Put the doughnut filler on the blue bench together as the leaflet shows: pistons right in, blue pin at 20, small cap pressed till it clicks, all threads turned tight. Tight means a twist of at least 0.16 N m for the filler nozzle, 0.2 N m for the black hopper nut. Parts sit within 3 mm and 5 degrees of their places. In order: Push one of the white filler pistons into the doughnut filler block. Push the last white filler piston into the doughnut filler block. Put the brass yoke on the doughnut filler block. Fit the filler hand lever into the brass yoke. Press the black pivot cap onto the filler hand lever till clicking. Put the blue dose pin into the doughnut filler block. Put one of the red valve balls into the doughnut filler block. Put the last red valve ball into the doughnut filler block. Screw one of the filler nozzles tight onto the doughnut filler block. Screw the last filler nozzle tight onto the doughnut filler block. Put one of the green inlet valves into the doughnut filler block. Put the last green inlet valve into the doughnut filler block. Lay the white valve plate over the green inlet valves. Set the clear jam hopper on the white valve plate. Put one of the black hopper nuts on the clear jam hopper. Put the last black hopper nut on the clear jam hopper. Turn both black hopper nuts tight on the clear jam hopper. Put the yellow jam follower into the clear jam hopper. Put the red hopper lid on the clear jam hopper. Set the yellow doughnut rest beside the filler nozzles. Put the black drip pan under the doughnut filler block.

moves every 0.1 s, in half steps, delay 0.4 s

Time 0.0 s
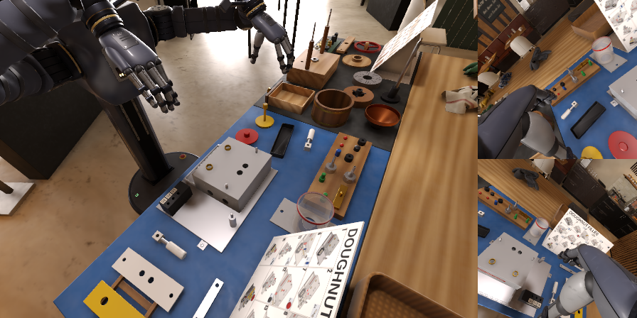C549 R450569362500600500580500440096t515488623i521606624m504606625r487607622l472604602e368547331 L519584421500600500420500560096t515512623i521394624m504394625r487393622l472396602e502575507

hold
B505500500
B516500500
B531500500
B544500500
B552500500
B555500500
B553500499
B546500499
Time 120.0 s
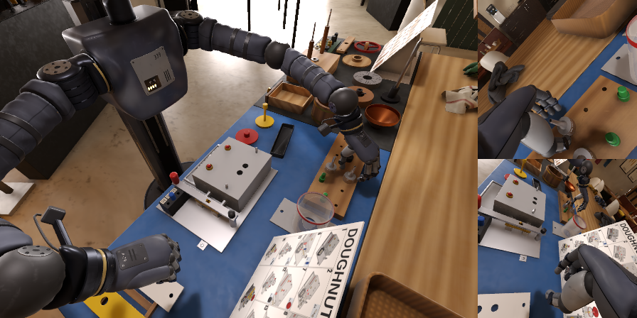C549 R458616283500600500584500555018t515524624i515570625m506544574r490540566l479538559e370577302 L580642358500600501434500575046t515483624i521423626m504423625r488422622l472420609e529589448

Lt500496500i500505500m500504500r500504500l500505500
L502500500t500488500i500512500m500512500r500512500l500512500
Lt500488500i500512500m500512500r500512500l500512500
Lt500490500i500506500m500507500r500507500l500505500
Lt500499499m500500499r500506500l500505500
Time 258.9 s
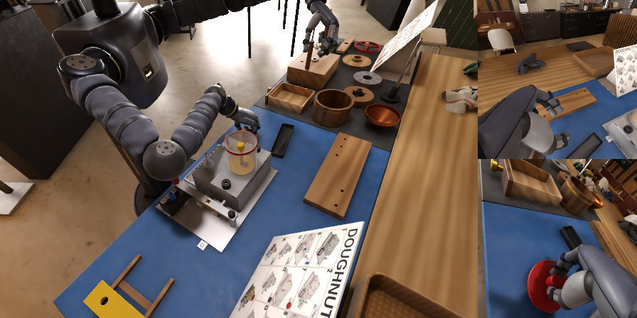C549 R500651418500600500598500520017t515530624i524562625m506562625r490540565l479539558e453596335 L554579430464582456422500563035t515478624i523428625m506428625r490460566l478461560e493561514

R499434487
R497414477t501518494m500491497r500501497l500500498
R497400467e486440472
R498388463e482432471
R498382456i499491497r500501499l500501499e474432470
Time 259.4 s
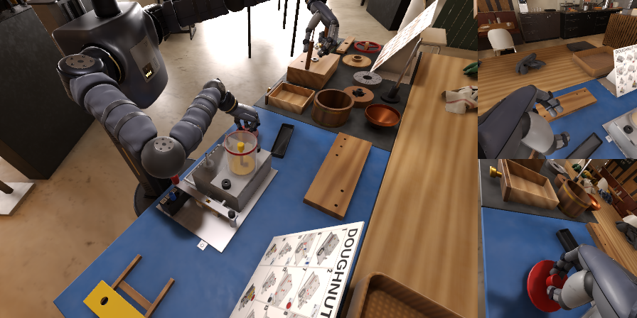C549 R500645417500600500598500520016t515531624i523562625m506562625r490540560l479540554e454592334 L554579430464582456422500563035t515478624i523428625m506428625r490460566l478461560e493561514

R495382448
R495390441
R495410431r499501499l500501499
R495434423
R495462415
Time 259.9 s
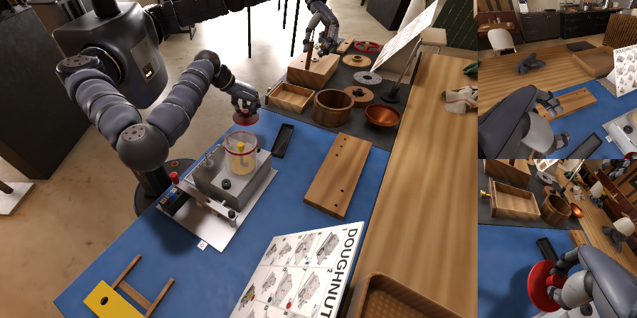C549 R500617408500600500598500520016t515531624i523562625m506562625r490541557l479540552e449576326 L554578430464582456422500563035t515478624i523428625m506428625r490460566l478461560e493560514

R494484406
R493490404
R492486406
R494484417
R495488429
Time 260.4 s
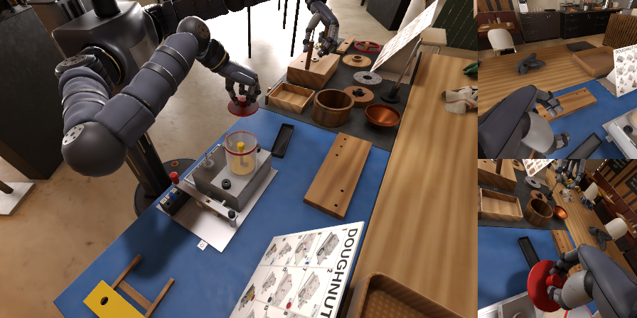C549 R498595388500600500598500520016t515531624i524562625m506562625r490542556l478542551e434568316 L554579430464582456422500563035t515478624i523428625m506428625r490460566l478461560e493560514

R497504450
R498522471
R499530487
R500528498
R500516502
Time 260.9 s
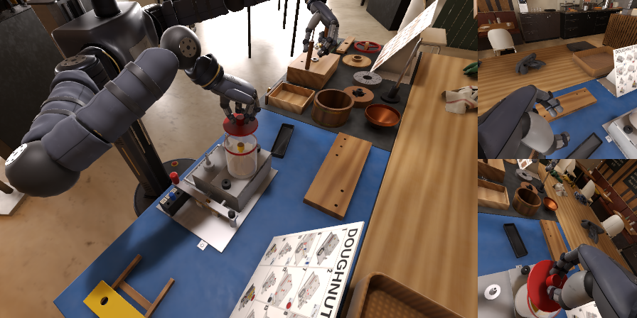C549 R496592364500600501598500520016t515531624i524562625m506562625r490542556l478542551e415570309 L554578430464582456422500563035t515478624i523428625m506428625r490460566l478461560e493560514

hold
R500500500
hold
hold
R500502500496500499500
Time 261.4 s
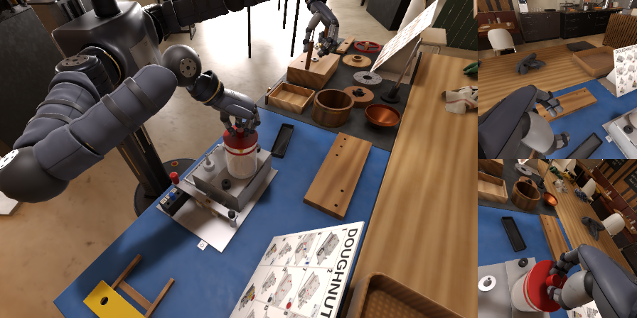C549 R496598360500600500598500520016t515531624i524562625m506562625r490542556l478542551e411572308 L554579430464582456422500563035t515478624i523428625m506428625r490460566l478461560e493560514

R500504500
R500506500498500500500e496494501
R498508500
R498508502
R500508502
R500508500
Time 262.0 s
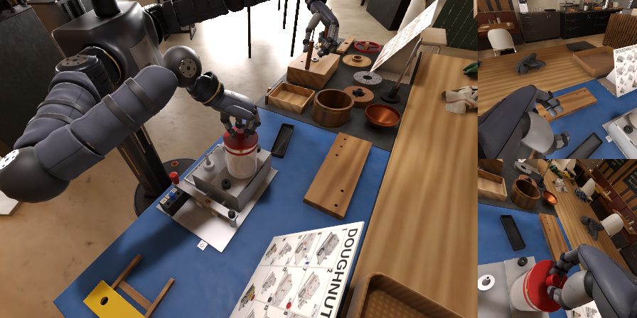C549 R496599360500600499598500520016t515531624i524562625m506562625r490542556l478542551e411572308 L554579430464582456422500563035t515478624i523428625m506428625r490460566l478461560e493560514

R500508500
R500508500
R500508500
hold
hold
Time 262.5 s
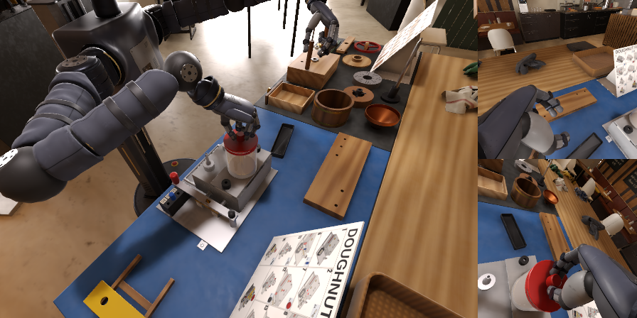C549 R496601360500600498598500520016t515531624i524562625m506562625r490542556l478542551e411572307 L554578430464582456422500563035t515478624i523428625m506428625r490460566l478461560e493561514

R500504500
hold
Rt501514496i499494498m500493497r500501500
Rt500505499i500498500m500497499
R500500500t500499500i500501500m500501500r500499500
Rt500498500i500502500m500502500r500499500
Rt500497500i500503500m500503500
Rt500496500i500504500m500504500
Rt500494500i500506500m500507500r500500503l501498502
Rt500496500r500499503l501498505
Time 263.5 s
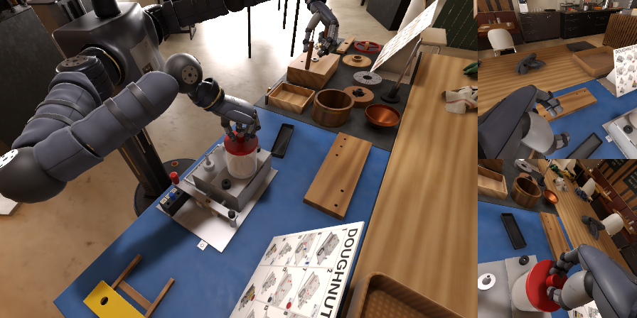C549 R496602360501600498598500520019t514529624i524563625m506563626r490542556l478542551e410572307 L554579430464582456422500563035t515478624i523428625m506428625r490460566l478461560e493561514

R500498500r500499507l500499504
R498490500t501500500l500499503
R498482500t501496500i500504500m500503500r500500504l500500503
R500476500t501488500i500512500m500512500r500500502l500500503
R498470500t500484500i500517500m500516500r500500502
R492470492500496500500t500487500r500500502l501500502
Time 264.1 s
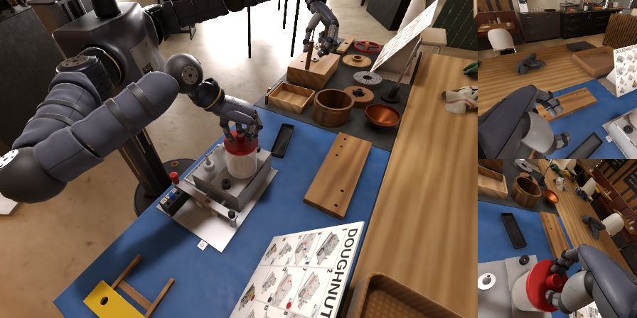C549 R496602360500600498598500520032t514523624i524570625m506571626r490540560l479540555e410572307 L554578430464582456422500563035t515478624i523428625m506428625r490460566l478461560e493561514

R484476480500494500500
R473488465500492500500
R462498452500490500500
R452506442500488500500
R446510432500486500500
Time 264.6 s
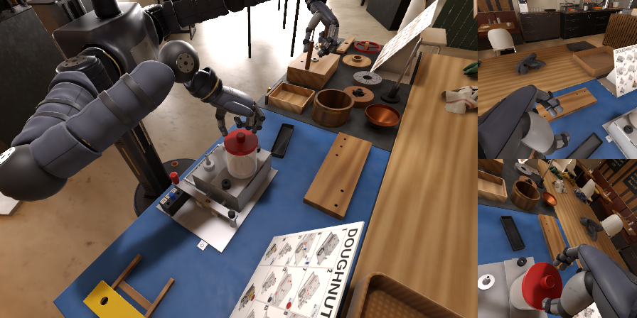C549 R495595359501600498598500521063t515508624i524586625m506586626r490540565l478539558e411571308 L555579430464582456422500563035t515478624i523428625m506428625r490460566l478461560e493561514

R436512422502484500500
R428512412502480500500
R425508407500478500500
R423506405500478502500
R423504405500476502500e437504517
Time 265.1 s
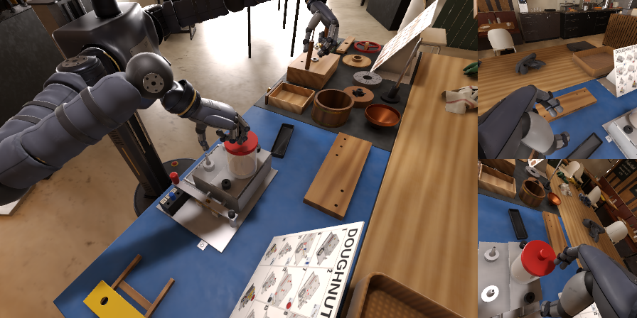C549 R484595345501600498595500531067t515506624i524588625m506588626r490540566l479539559e392571306 L554578430464582456422500563035t515478624i523428625m506428625r490460566l478461560e493561514

R424504403500476502500e454508514
R424512403500476502500e462506514
R423522405500476502500e473504510
R426538410500476502500
R431552415500476502500
